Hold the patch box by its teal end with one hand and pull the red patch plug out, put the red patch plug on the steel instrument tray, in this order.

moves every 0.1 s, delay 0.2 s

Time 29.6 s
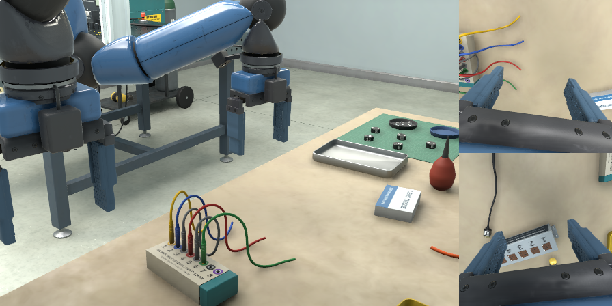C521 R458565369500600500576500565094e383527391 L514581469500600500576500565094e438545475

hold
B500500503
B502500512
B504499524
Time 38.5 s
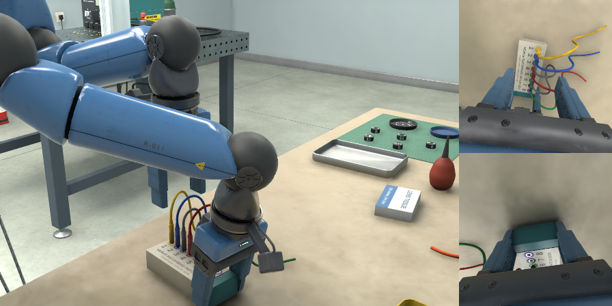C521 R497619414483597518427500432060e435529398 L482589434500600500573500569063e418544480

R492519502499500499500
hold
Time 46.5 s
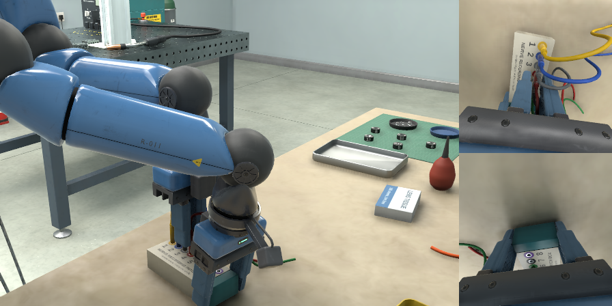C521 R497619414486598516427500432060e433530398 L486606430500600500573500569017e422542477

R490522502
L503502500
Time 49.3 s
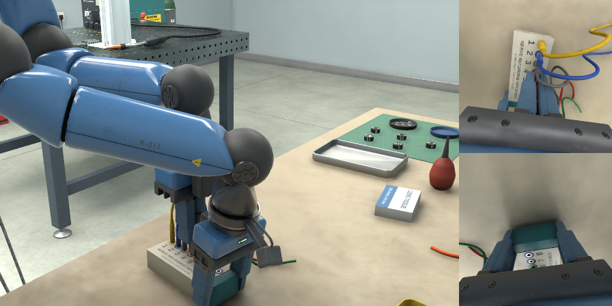C521 R497619414486598515427500432060e433531399 L486604430500600501573499569009e423542477

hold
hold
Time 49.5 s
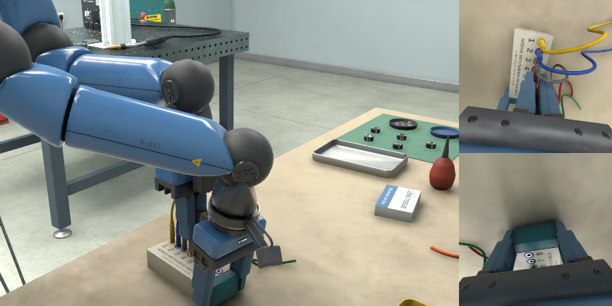C521 R497619414486598515427500432060e433531398 L487604430500600500573499569009e423542477

hold
hold
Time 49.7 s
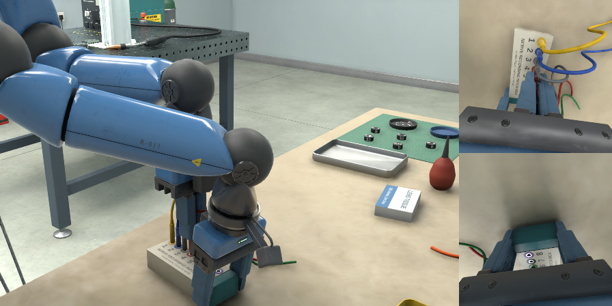C521 R497619414486598515427500432060e433531399 L487604430500600501573499569007e423542477

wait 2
L502501501
L502499502
L502497502
L502494501
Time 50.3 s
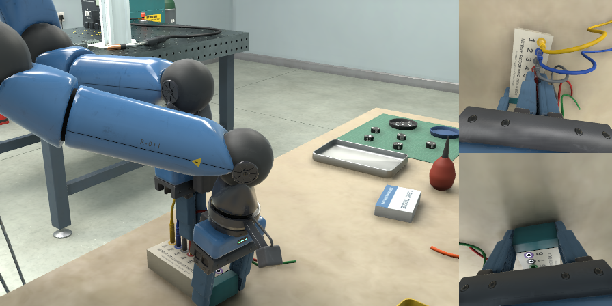C521 R497619414486598515427500432060e433531399 L486604430500600500573499569007e422542477

L502492501
R502501501500500500500 L502502501
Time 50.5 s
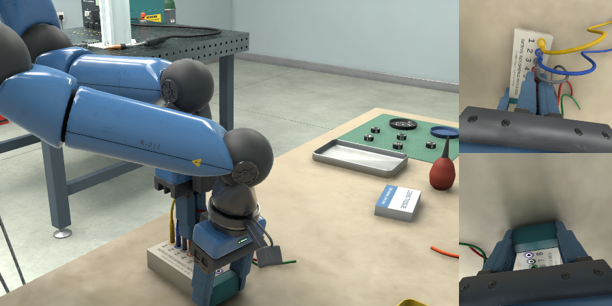C521 R497619414486598515427500432060e433531399 L486604430500600500573500569007e422542477

hold
hold
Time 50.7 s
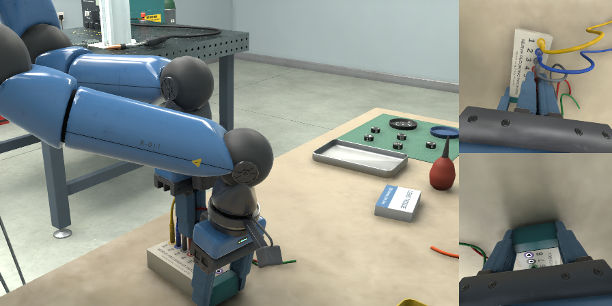C521 R497619414486598515427500432060e432531399 L486602430500600500573499569007e422542477

R501501500
hold
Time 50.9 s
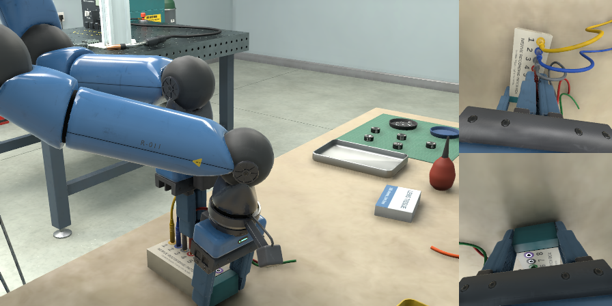C521 R497619414485598515427500431060e432531399 L487603431500600500573500569007e422542477

hold
R500504500
R498507500 L501504501
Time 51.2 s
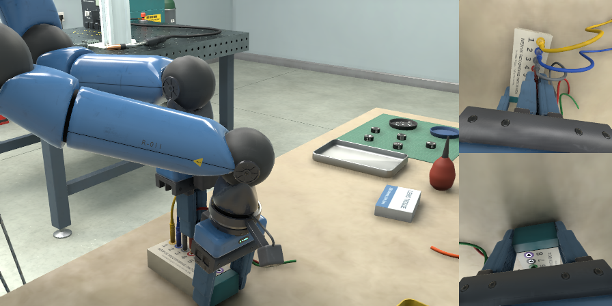C521 R497619414485598515427500431060e432531399 L487603431500600500573500569007e422542477

R496511500
R495515501 L502503501
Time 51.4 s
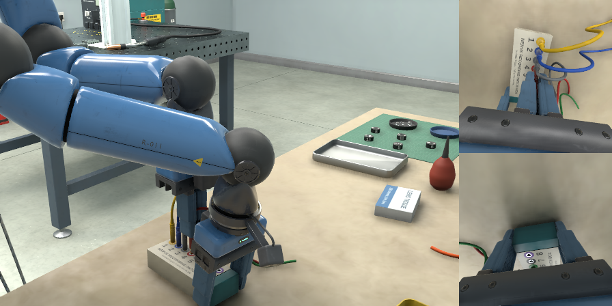C521 R497619414486598515427500431060e433531399 L487603431500600500573500569007e422542477

R493518501
R492520501499501499500 L502502500
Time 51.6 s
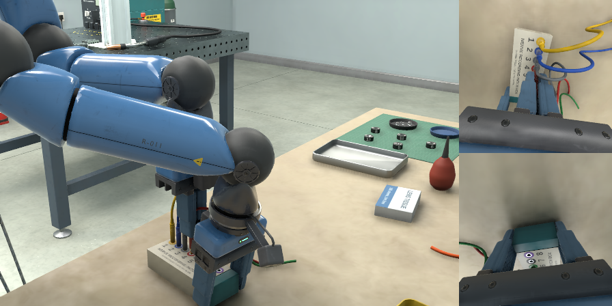C521 R497619414486598515427500431060e433530399 L487603431500600500573500569007e422542477

R492521501
hold
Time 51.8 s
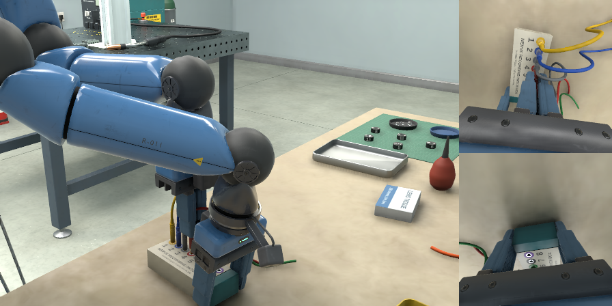C521 R497619414486598515427500431060e434530399 L487603431501600500573499569007e422542477

hold
hold
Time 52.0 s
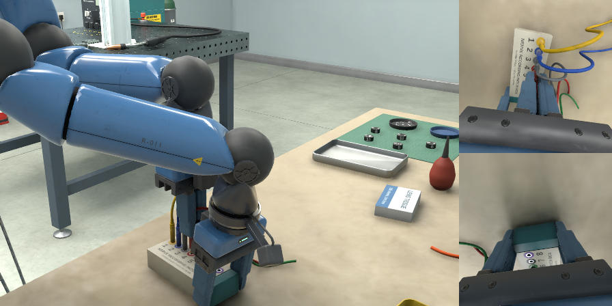C521 R497619414486598515427500431060e433530399 L487603431501600500573499569007e422542477

hold
L503501500
L503499500
L504497500
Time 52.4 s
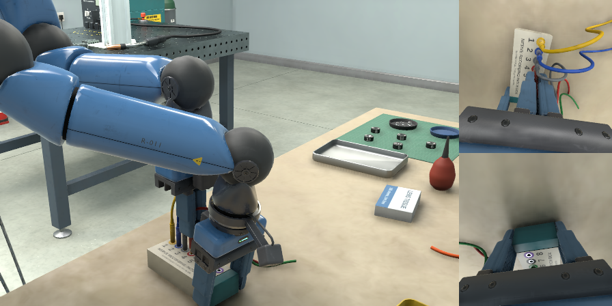C521 R497619414486598515427500431060e433530399 L487603431500600500573499569007e422542477

L504496499
L504495499
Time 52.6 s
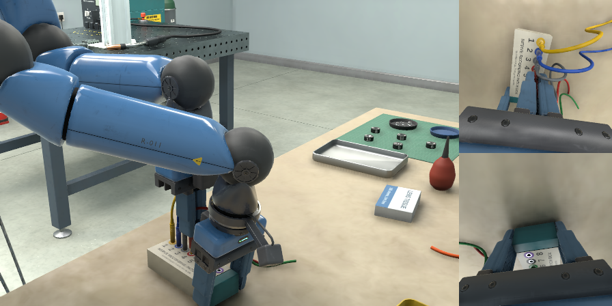C521 R497619414486598515427500431060e433530399 L487602431500600501573500569007e422542477

L503494500
L503495500
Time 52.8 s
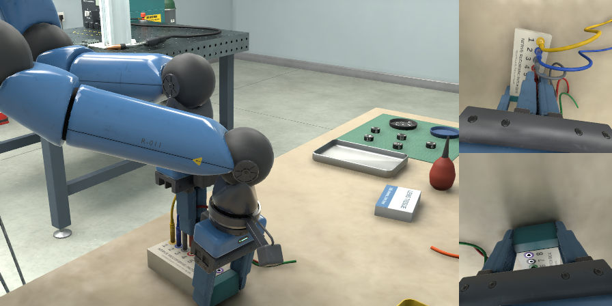C521 R497619414486598515427500431060e433530399 L487601431500600501573500569007e423542477

L502497500
L502496500
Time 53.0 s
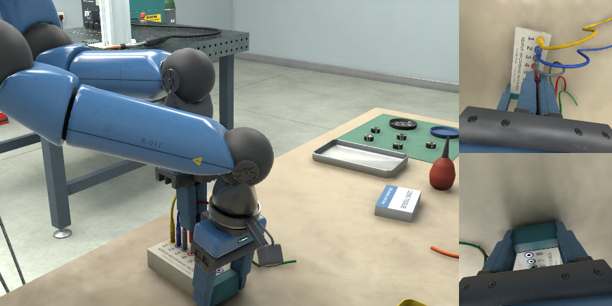C521 R497619414486598515427500431060e433530399 L487599431500600500573499569007e423542477

L502496500
L502497500
